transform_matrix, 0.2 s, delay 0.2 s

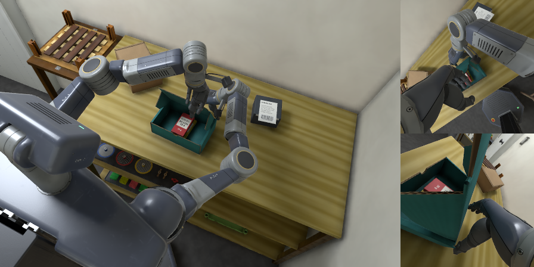R 632 -116 66, 5 -1 -100, 7 100 0, 96, tips 15 -13 123, 21 105 124, 4 106 125, -12 107 122, -28 104 102. L 469 -131 274, -49 2 -87, -87 3 49, 27, tips 15 -25 124, 21 -68 125, 4 -67 125, -12 -69 121, -28 -71 109. Base. Camera -64 -339 1053, 50 17 -85, 42 -91 7
right matrix: -0.996 0.069 0.049 0.632 0.068 0.998 -0.008 -0.116 -0.049 -0.004 -0.999 0.066; gripper: 0.096; thumb: 0.015 -0.013 0.123; index: 0.021 0.105 0.124; middle: 0.004 0.106 0.125; ring: -0.012 0.107 0.122; little: -0.028 0.104 0.102
left matrix: -0.032 -0.869 -0.495 0.469 -0.999 0.027 0.018 -0.131 -0.002 0.495 -0.869 0.274; gripper: 0.027; thumb: 0.015 -0.025 0.124; index: 0.021 -0.068 0.125; middle: 0.004 -0.067 0.125; ring: -0.012 -0.069 0.121; little: -0.028 -0.071 0.109
base: 0.000 0.000 0.000

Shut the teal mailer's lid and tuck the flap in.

right matrix: -0.996 0.069 0.049 0.629 0.069 0.998 -0.006 -0.116 -0.049 -0.003 -0.999 0.067; thumb: 0.015 -0.012 0.123; index: 0.021 0.106 0.124; middle: 0.004 0.107 0.125; ring: -0.013 0.107 0.122; little: -0.028 0.104 0.103
left matrix: -0.032 -0.869 -0.494 0.458 -0.999 0.027 0.018 -0.130 -0.002 0.495 -0.869 0.259; gripper: 0.028; index: 0.021 -0.069 0.125; middle: 0.004 -0.070 0.125; little: -0.028 -0.070 0.109
